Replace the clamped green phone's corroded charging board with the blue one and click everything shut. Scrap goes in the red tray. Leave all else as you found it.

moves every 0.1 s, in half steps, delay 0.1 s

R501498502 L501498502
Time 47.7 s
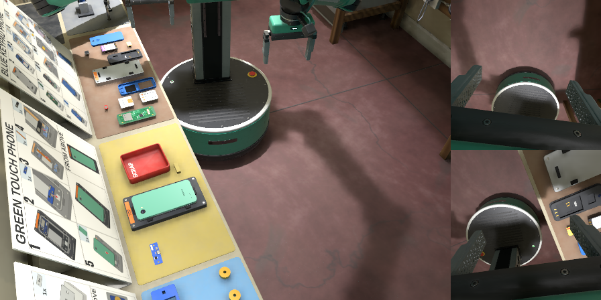C548 R446685545500600500401500485110e364669562 L546681496500600500401500485110e598665563

B502501498
B507505492
B514510483
B522516474
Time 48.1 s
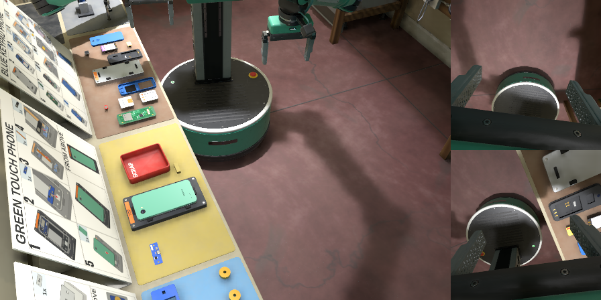C548 R446685544500600500401500486110e364669562 L545681494500600500401500487110e598665561

B529520466
B536525459
B541528452
B547532445
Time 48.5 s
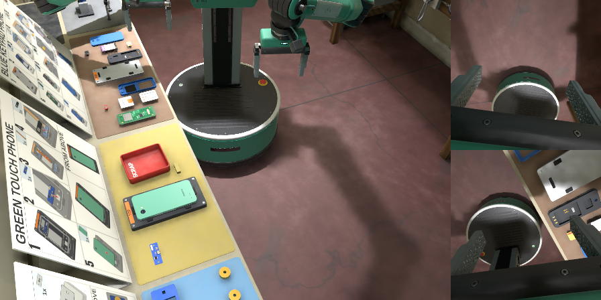C548 R445685538500600500400500497110e365670564 L538681477500600500400500497110e597665541

B551534440
B556537436
L503500501 B559538433
B561539430
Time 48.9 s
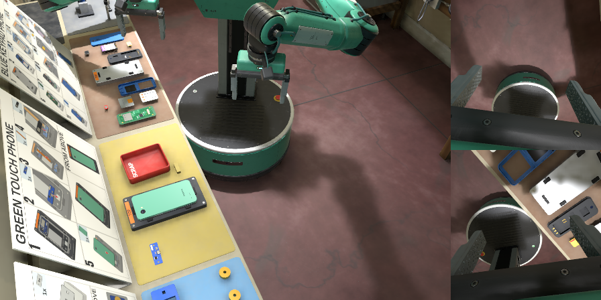C548 R440685528500600500401500514110e366670567 L522681452500600500401500515110e591665505

B561539430
B561539430
B560539431
B557537434
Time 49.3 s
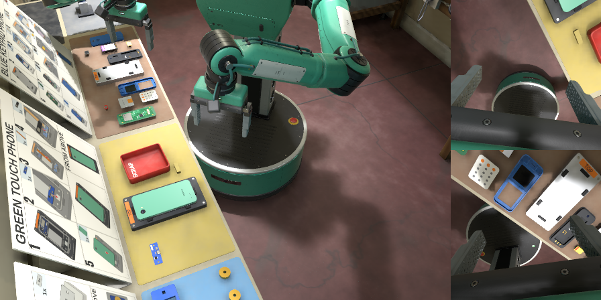C548 R433685517500600500406500534110e369669571 L497682426500600500406500535110e577665464

B555536437
B550533442
B546531447
B540527454
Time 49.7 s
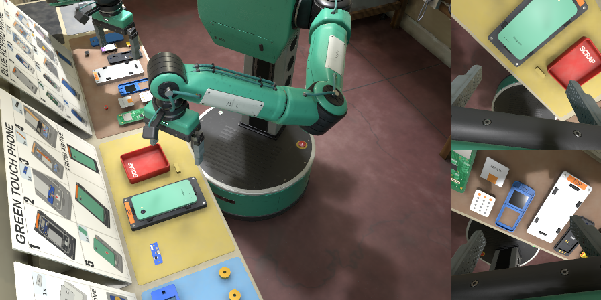C548 R425685509500600500414500551110e371669574 L472682408500600500414500551110e556665431

B534524460
B527519468
B520514476
B513509484
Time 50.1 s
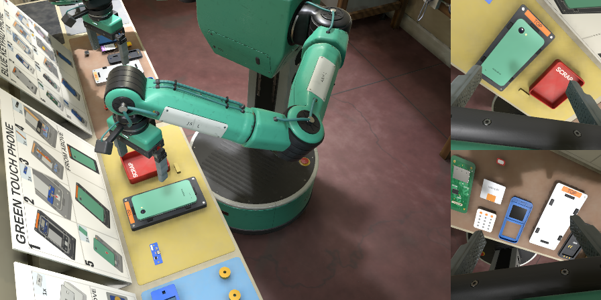C548 R420685505500600500420500560110e374669575 L456682399501600500420500560110e540665411

hold
hold
hold
L517512500500514500482e519500493
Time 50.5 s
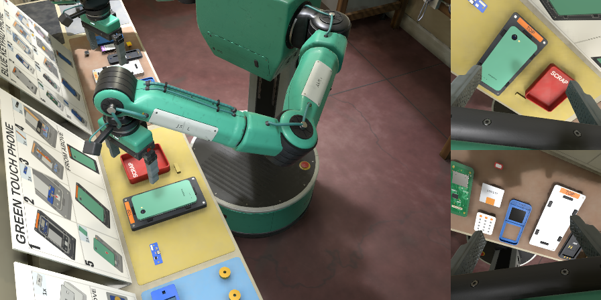C548 R419685505500600500421500561110e374669576 L452681399500600500421500561110e536665407

L533530496500526500469e543498484
L541540496500534500500e557494481
Re499500498 L542544497500538500500e558488483
L538548499500540500500e555480486
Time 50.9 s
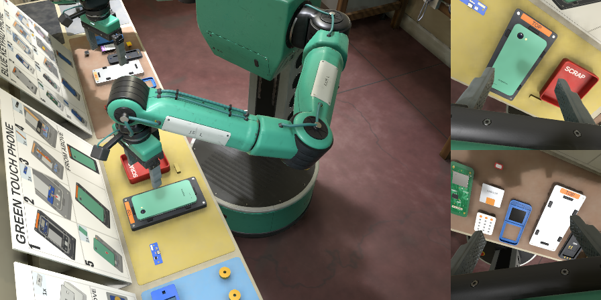C548 R419685505500600500421500561110e374669576 L458688398501600500434500575079e544664405

L535550498500538500500e552486489
L529546498501536502500e540500492
L525544499501532502500e528518494
L515526501500520500500e512512498
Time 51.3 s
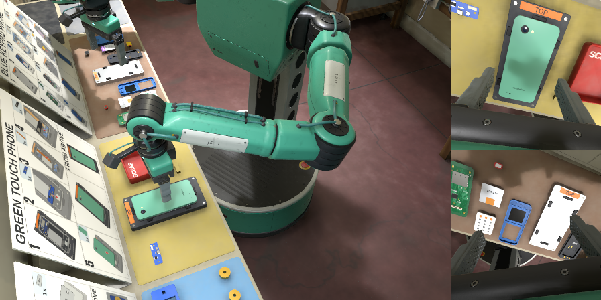C548 R419685505500600500421500561110e374669576 L465698397500600500457500590079e555662402

hold
hold
hold
hold
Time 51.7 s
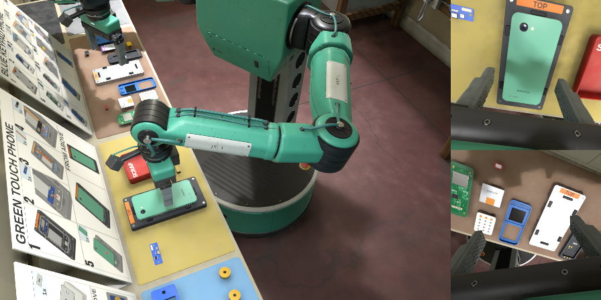C548 R419685505500600500421500561110e374669576 L466701398500600500462500592079e557663402

hold
hold
L504498500
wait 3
L499516503
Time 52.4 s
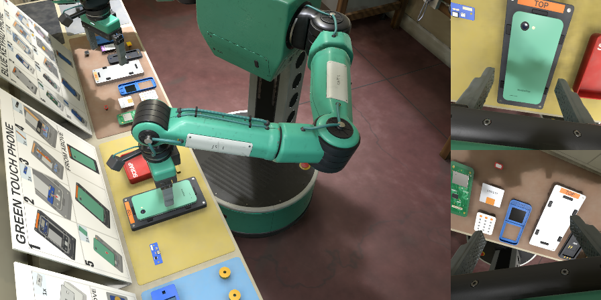C548 R419685505500600500421500561110e374669576 L467701397500600500462500592079e557663402

L498534505
L498548505
L500544504503500501500
L501534504
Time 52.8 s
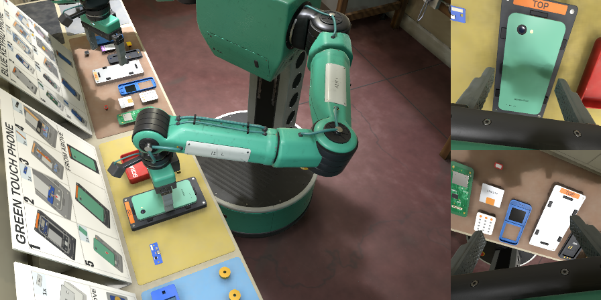C548 R419685505500600500421500561110e374669576 L466708398500600500462500592079e557666402

L501520502
L501510502
hold
hold
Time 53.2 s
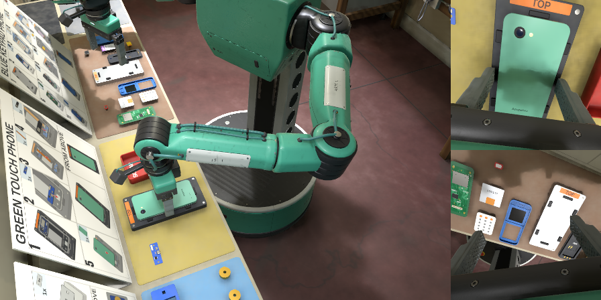C548 R419685505500600500421500561110e374669576 L466713398500600501462499592079e558669402

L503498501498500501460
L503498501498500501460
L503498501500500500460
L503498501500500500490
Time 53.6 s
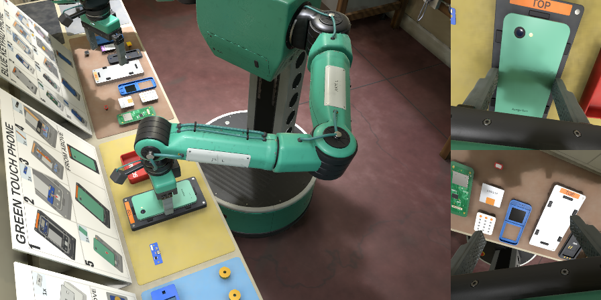C548 R419685505500600500421500561110e374669576 L466713398500600500462500592069e558669402

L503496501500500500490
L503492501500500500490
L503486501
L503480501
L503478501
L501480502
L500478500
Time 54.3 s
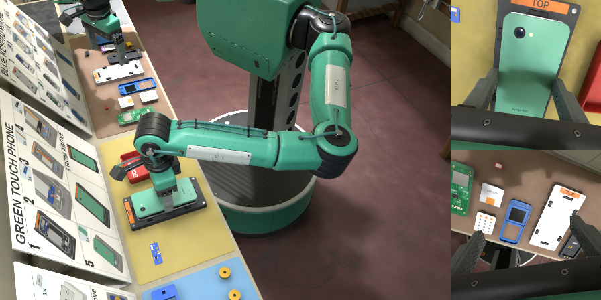C548 R419685505500600500421500561110e374669576 L466710398500600500462500592069e558668402

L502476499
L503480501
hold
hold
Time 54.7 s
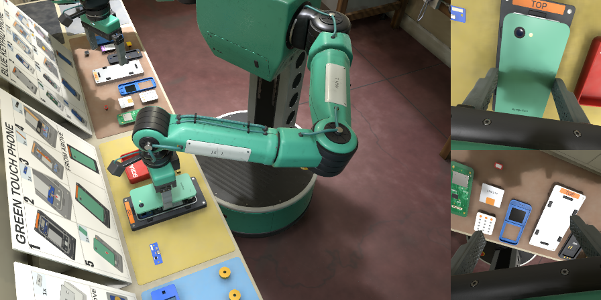C548 R419685505500600500421500561110e374669576 L466705398500600500462500592070e557666402

hold
L515498484
L532498465e522494496
L548498446e541496496
